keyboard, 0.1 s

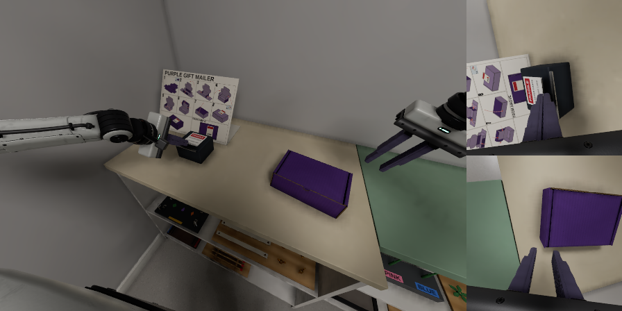R 410 309 316, -12 96 25, -75 -25 61, 30. L -192 366 484, 31 68 66, -29 73 -62, 0. Base. Head 15 42. Camera 1330, 0 67 74, 100 0 0

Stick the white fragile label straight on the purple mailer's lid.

L> d1 r14 w3
